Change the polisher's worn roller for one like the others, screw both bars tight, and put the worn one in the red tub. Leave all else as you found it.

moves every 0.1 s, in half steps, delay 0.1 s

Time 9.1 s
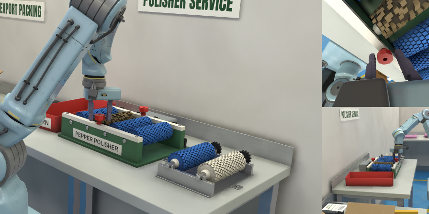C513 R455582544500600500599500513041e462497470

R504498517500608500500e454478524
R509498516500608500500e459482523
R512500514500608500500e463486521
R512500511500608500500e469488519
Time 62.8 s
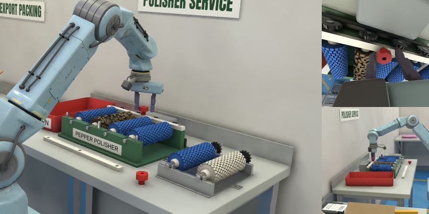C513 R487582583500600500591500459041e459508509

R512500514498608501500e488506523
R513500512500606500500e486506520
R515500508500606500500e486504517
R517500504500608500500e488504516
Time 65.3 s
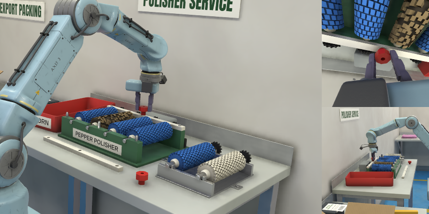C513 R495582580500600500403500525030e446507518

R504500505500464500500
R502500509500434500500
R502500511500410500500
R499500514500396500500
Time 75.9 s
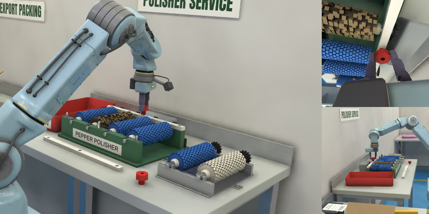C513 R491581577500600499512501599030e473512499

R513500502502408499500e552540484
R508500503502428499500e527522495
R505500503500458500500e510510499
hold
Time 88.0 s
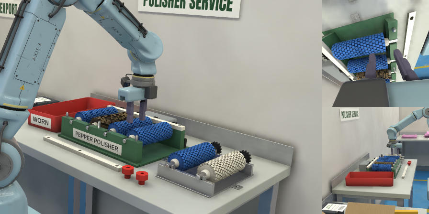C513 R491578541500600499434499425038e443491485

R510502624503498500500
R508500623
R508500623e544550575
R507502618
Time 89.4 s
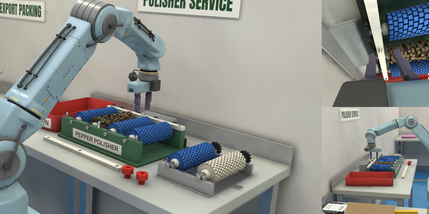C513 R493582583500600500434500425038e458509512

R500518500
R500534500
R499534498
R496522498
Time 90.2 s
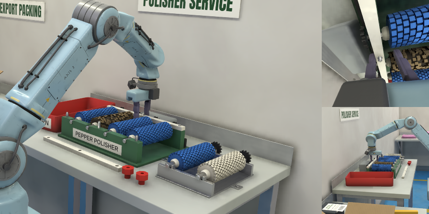C513 R493588583500600500434500425038e459510513

R500500500500500500462
hold
hold
hold
hold
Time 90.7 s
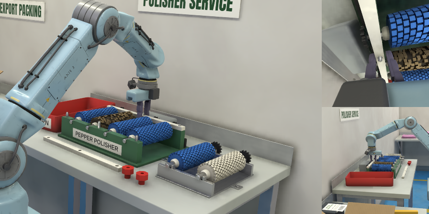C513 R493588583500600500434500425018e459510513

hold
R500498500
R500488500
R500474500
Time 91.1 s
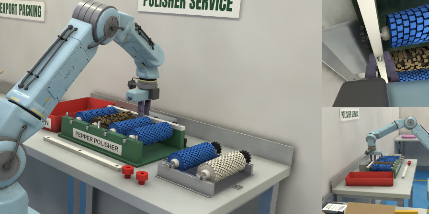C513 R493588583500600500434500425017e458509513

R500464500
R496462495
R480460477
R461460457
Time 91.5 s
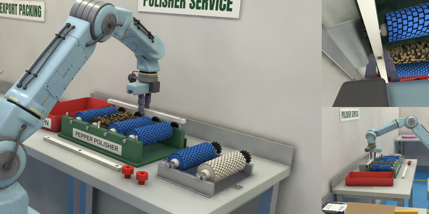C513 R492581582500600500434500425017e455506510

R440474433
R426494418e448444428
R420500408
R421502409
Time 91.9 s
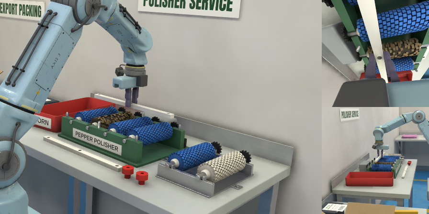C513 R478576566501600501434501425017e443494495

R419502409
R421502412
R421506412
R421514412
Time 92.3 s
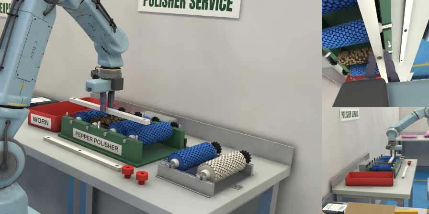C513 R461577546500600501434501425017e426486480

R432542421
R445572437
R458592452
R469592464
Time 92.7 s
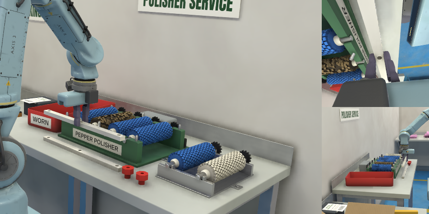C513 R447589530500600501434501425017e420484475

R482578479498502501500
R493554492
R499534498
R500522500
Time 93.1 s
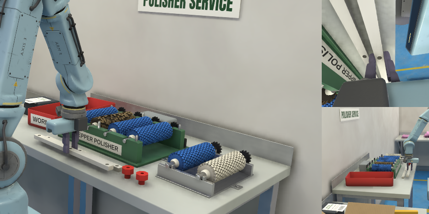C513 R444604526500600500434500425017e427486482

R498510501
hold
hold
R500508500500500500540
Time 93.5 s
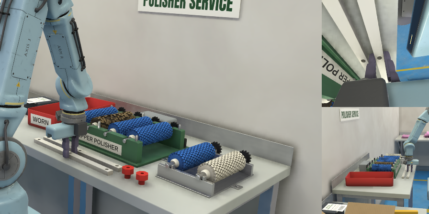C513 R444605526500600500434500425017e428487483

R501508502500498500540
R501506502500498500540
R499504498500500500540
hold
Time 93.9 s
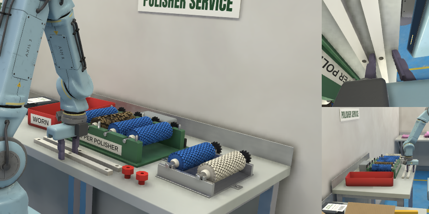C513 R444606527500600500434500425049e428487483

hold
hold
hold
R499490498
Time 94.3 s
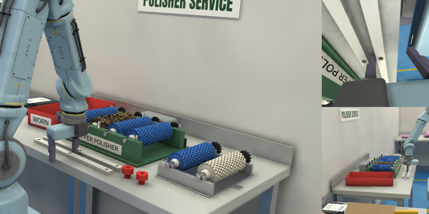C513 R444606527500600500434500425065e428487483

R501470502
R510440515499484496500
R522414531496458490500
R528400547496434483500
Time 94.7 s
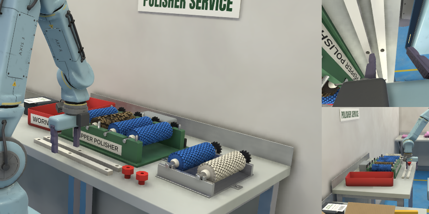C513 R446594530504600499446501416065e421485477

R530400559494420478500
R529420573501412473500
R525450590511404470500
R519474598515402466500
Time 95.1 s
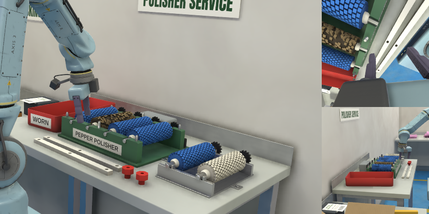C513 R452577546521597509510507401065e418484475

R514486596516406460500
R517496593515416456500
R528510590511432458500
R533530577506454471500
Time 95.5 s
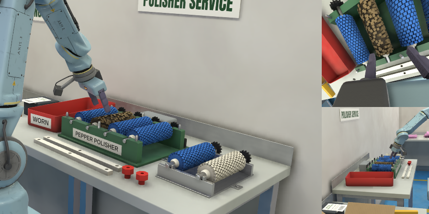C513 R457576566535586536569503427065e423486482

R532552555502480487500e551522562
R522562531
R512562514503500500500
R501552502
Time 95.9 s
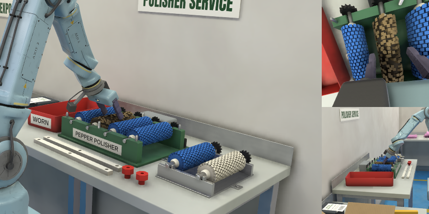C513 R462588574536584541575500434065e431490494

R503536495500500500500
R503518495
R503508497
hold
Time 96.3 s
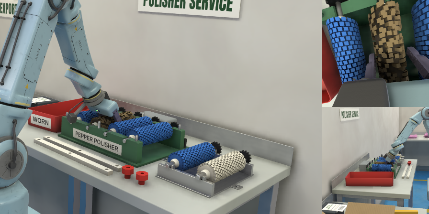C513 R462593574536584541575500434065e432491497

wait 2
R500500500500500500460
R500500500500500500460
R500500500500500500460
R500500500500500500460
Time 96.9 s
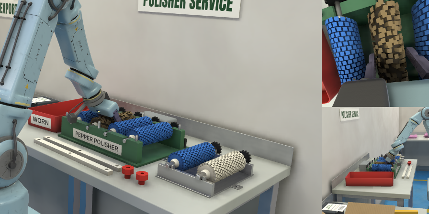C513 R462593574536584541575500434055e432491497

R500500500500500500490
R500500500500500500490
R498500501500500500490
hold
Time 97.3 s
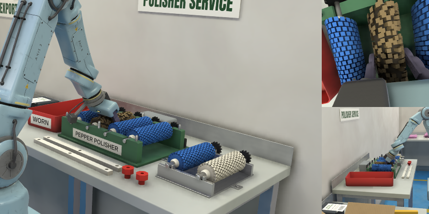C513 R462593574536584541575500434054e432491497

hold
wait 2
R500488500
R500474500
R500460500
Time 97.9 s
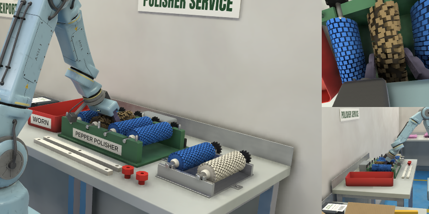C513 R462591574536584541575500434054e432491495

R500450503
R490430516502498499500
R478420535
R460446561500496500500
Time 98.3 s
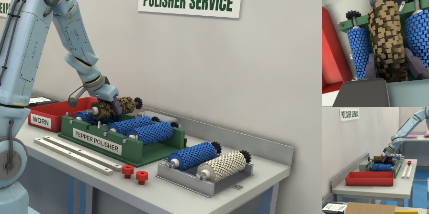C513 R460577577536584541575500434054e429488489

R446478587500492500500
R439496598499492498500
R435500599500492500500
R438502596500492500500
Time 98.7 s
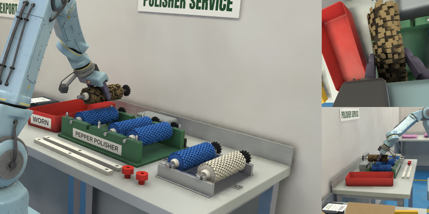C513 R447574598533584543579500439054e431493503

R436502598502492499500e503540580
R436502598502492499500
R439502595500494500500
R443512589500494500500
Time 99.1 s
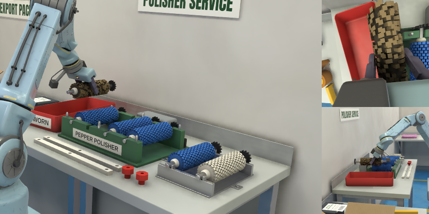C513 R433575619531584544582500443054e430503521

R449524579503494500500
R470534547503496500500
R490534516
R498520501
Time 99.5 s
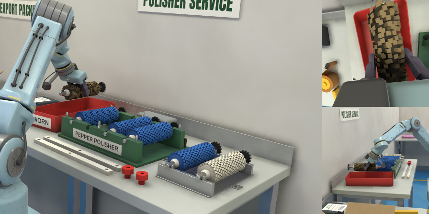C513 R426582630529584546584500446054e427511531

R499506498
hold
hold
hold
R500518500
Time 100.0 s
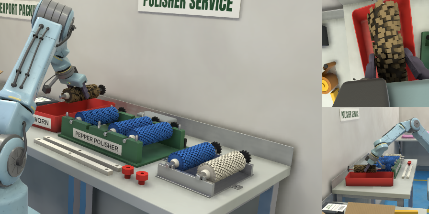C513 R426583630529584546584500446054e427511532

R500540500
R500558500
R502564499
R500552500
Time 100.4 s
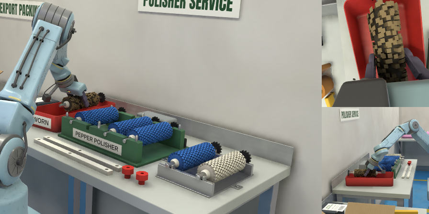C513 R426595630529584546584501446054e427515535

R499536498
R499522498e505510509
R502518499499500498500
R502510499
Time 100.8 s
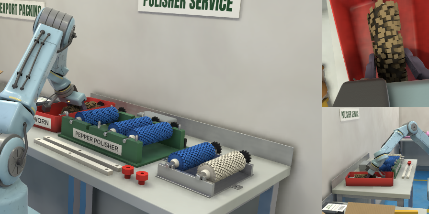C513 R426601630530584546584500446055e427517538

hold
hold
R500504500501500502510
hold
hold
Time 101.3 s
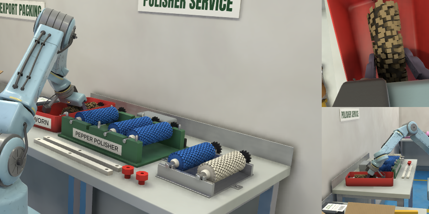C513 R426601630530584546584500446057e427518538

hold
R497496500
R496478501
R494454502
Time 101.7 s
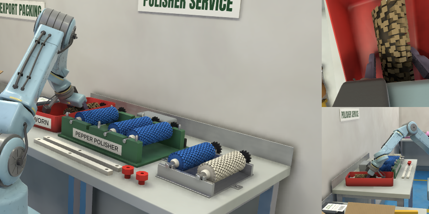C513 R425601630529584546584500446065e427517537

R502422499
R511402488
R534408460500502500500
R557434435
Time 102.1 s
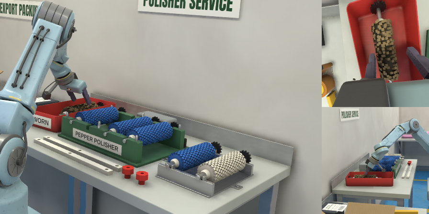C513 R427583628530584546584500446065e428509528

R571464417500502500500
R576488408500504500500
R581500404e527460421
R582502405497504500500
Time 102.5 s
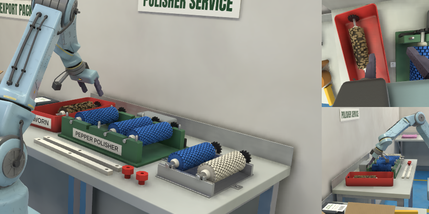C513 R443576610531584546583500444065e434498510

R580502406
R579500408500504500500
R580500406
R580500406500504500500
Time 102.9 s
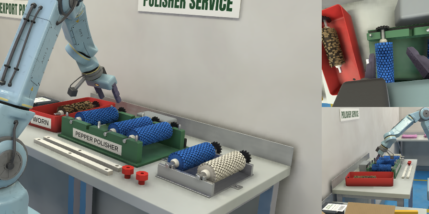C513 R461576589532584544581500441065e436491494

R579500408
R580500406499504498500
R579500408
R576500410500504500500
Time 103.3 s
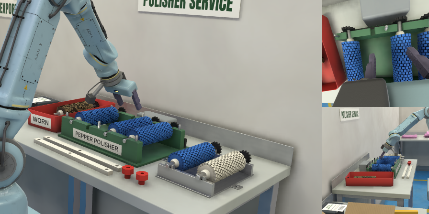C513 R478576568533584543580500439065e436488481

R577500409500504500500e497492460
R577500409e497494469
R576500410499502498500e502498469
R579500408499504498500e509500471
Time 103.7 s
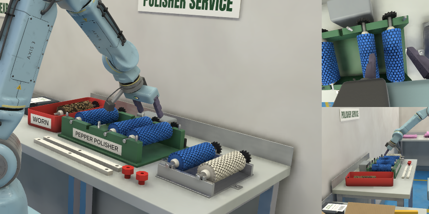C513 R495576549534584543578500438065e436487473

R579500408500504500500e515502474
R579500408500504500500e522504470
R574512415
R567528421500502500500
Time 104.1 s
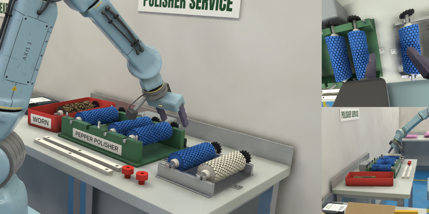C513 R513577528535584542576500435065e441488466

R545540448
R522544476
R506532495
R500514500
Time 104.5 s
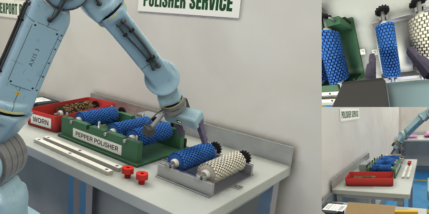C513 R521585519535584542576501435065e450491462

hold
hold
hold
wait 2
R502520499
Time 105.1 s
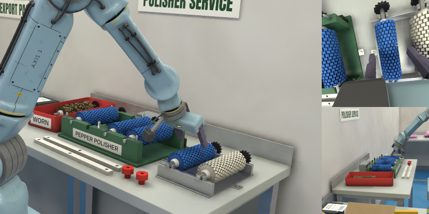C513 R521586519535584542576500435065e450491462

R500538497500498500500
R502550499
R502548499
R503538497
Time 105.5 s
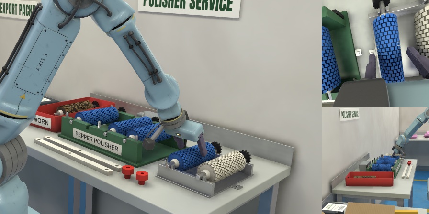C513 R521594519535584542577500436065e458495461

R505522493
R503510495
hold
hold
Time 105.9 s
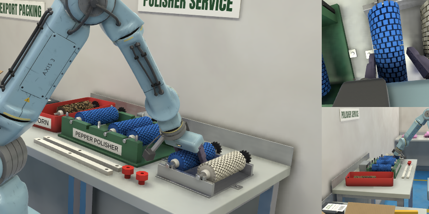C513 R522599518535584542577500436065e461496460

hold
hold
R500500500500500500460
R500500500500500500460
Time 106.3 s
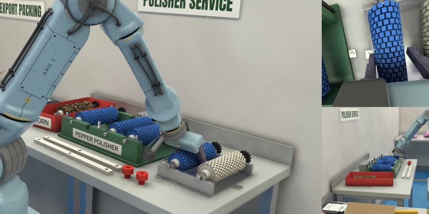C513 R522599518535584542577500436065e461496460

R500500500500500500460
R500500500500500500460
R500500500500500500490
R500500500500500500490
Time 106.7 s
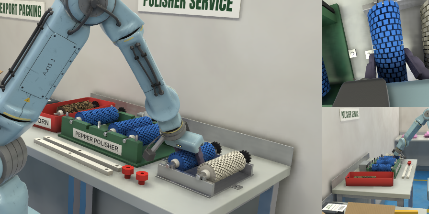C513 R522599518535584542577500436055e461496460

R500492500500500500490
R500480500
R503462500
R502444499499500498500
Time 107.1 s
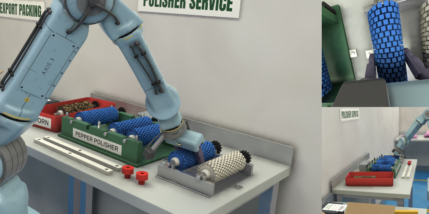C513 R522596518535584542576501436054e458494460

R495426504
R485404513
R464410534
R435446562
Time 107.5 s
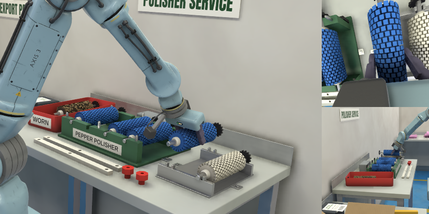C513 R520578520535584541576500435054e442488464

R419480581
R415496582
R418500576
R423500572
